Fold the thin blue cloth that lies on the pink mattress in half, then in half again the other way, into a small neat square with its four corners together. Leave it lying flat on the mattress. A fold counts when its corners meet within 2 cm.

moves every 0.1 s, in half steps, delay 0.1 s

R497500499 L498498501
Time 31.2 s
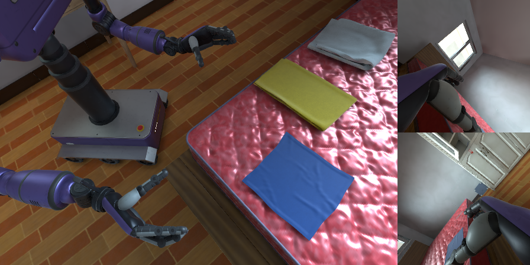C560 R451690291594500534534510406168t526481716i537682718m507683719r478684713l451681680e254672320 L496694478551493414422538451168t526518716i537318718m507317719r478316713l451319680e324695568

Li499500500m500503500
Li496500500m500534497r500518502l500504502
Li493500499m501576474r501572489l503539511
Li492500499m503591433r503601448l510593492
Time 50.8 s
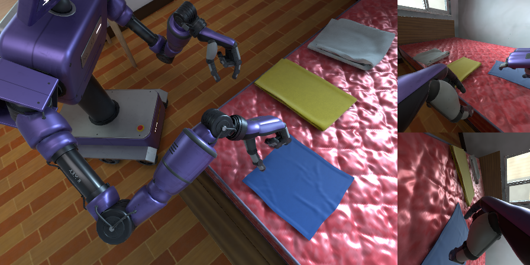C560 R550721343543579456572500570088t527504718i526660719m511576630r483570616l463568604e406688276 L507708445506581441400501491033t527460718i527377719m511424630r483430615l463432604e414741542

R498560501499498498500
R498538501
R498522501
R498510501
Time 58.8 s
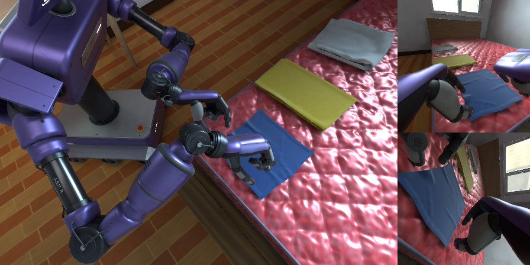C560 R531716319537579451579501561033t526541718i526624720m511576630r483571616l463568604e387687263 L494715372535580452417502444033t527460718i527377719m511424630r483430615l463432604e448700501

R507502445 L494508444500494504500e512442456
R506500456 L495506457500498504500e508456468
R502498473 L496500476e507476486
L499498492500502504500e506494504
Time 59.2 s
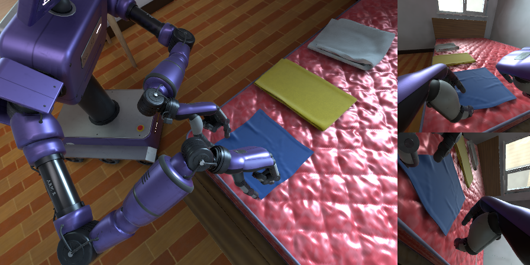C560 R533717307537579451579500561033t526541718i526624720m511576630r483571616l463568604e382684259 L494717361538581454421502438033t527460718i527377719m511424630r483430615l463432604e451686488

hold
hold
R498498501500500500500
hold
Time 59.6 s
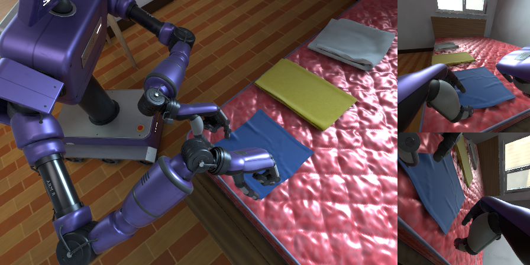C560 R533717307538578451579500561033t526541718i526624720m511576630r483571616l463568604e381684258 L494717360536581454421500439033t527460718i527377719m511424630r483430615l463432604e451684487

R500508504 L500508504e504504514
R504530516i501500500 L504528516e517490530
R507554521 L509550522e528480540
R504568520i499500500 L509564520498502501500e520494537
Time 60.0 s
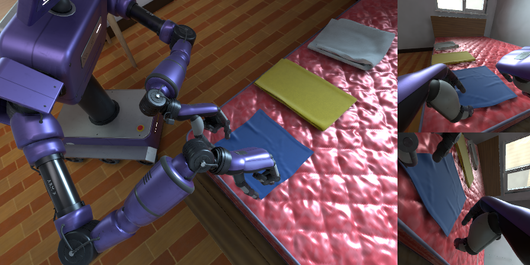C560 R534721309537579451579500561033t526541718i527624720m511576630r483571616l463568604e381685259 L494722362536581454421501439033t527460718i527377719m511424630r483430615l463432604e453682489

R502562510i499500500 L505560513e506514526
R500538506 L503538507
R497520503 L499518503
R498504501 L498504501
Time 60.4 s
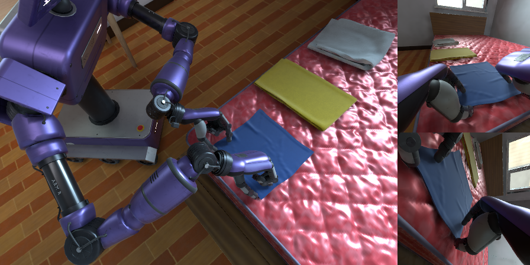C560 R535733311537579451580500561033t526541718i527623720m511576630r483571616l463568604e381691262 L496733364536580452420500440033t527459718i527377719m511424630r483430615l463432604e455683495

hold
R498504501
Lt498501500
hold
R498504501 L498504501i499500501
Rt501499500
R498506501i499500500 Lt497501500
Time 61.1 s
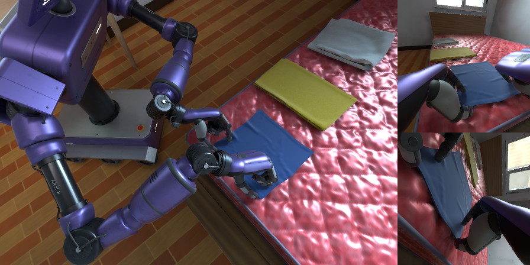C560 R534733311538578451579500561033t526541718i526623720m511576630r483571616l463568604e380691262 L496733365535580452420500440033t527459718i527377719m511424630r483430615l463432604e455683495

Rt501506500i500494500 Lt498495500i499506500
Rt501506500 Lt499495500i499507499
Rt501506500i500493500 Lt499494500i499508499
R499506498501500502500t501506500i500492499 Lt499495500i500508499
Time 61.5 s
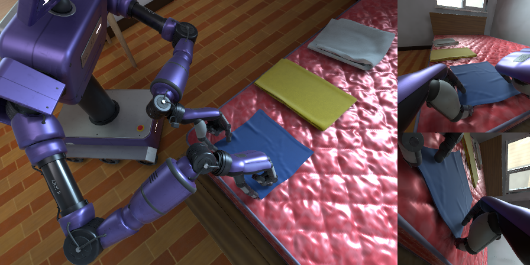C560 R534733311538578451579500561029t525544718i526622720m511576630r483571616l463568604e380692262 L496733365536580453420500440029t527457718i527379720m511424630r483430615l463432604e455683495

Ri500491499 Lt499495500i500502500
Rt502505500i501496499 Lt499495500
R497506497t502505500 Lt499495500
Rt502506500 Lt498494500
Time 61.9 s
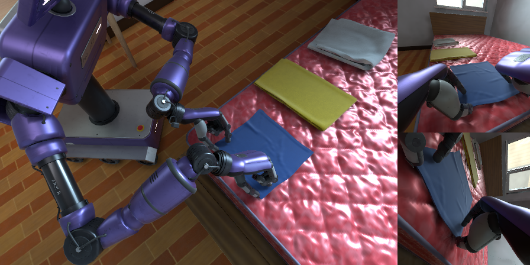C560 R535733312538579451579500561023t525548718i526618720m511576630r483571616l463568604e380692262 L495733365536580453420500440023t528452718i527382720m511424630r483430615l463432604e455683495

Rt501506500i500498500 Lt498494499
Rt501506500 Lt498494499
Rt501506500 Lt498494499
Rt501506499
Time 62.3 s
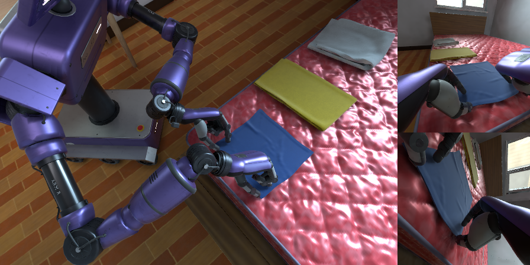C560 R534733311538578451579499561018t525554718i526619720m511576630r483571616l463568604e380691262 L495733365536581453420500440017t527446718i527382720m511424630r483430615l463432604e455683495

Rt501506499 Lt499497500
Rt501506499 Lt499497500
Rt501504500 Lt499497500
Rt501503500 L500506500t499496500
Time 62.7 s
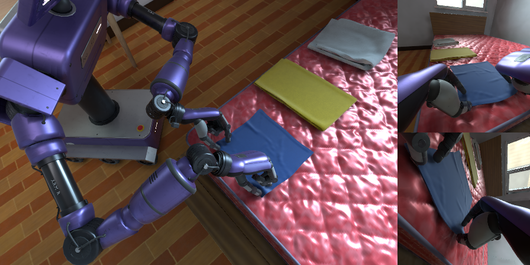C560 R534733311538579451579499561011t525560717i526619720m511576630r483571616l463568604e380691262 L495733365536581453420500440014t527443718i527382720m511424630r483430615l463432604e455683495

Rt501503500 Lt499496500
Rt501503500 Lt498496500
Rt501504500 Lt498495500
Rt501504500 Lt498495499
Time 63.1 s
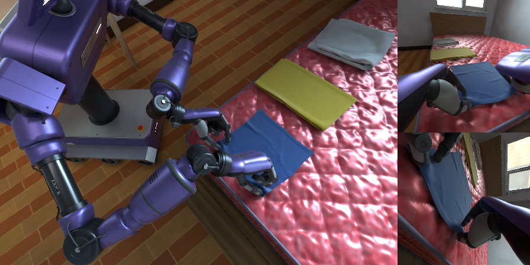C560 R534733311538579451579499561008t525563718i526619720m511576630r483571616l463568604e380691262 L495733365536581453420500440010t528440718i527382720m511424630r483430615l463432604e455683495

Rt501504500 Lt498494499
Rt501504500 Lt498495499
Rt501504500
Rt501505499 Lt498497500
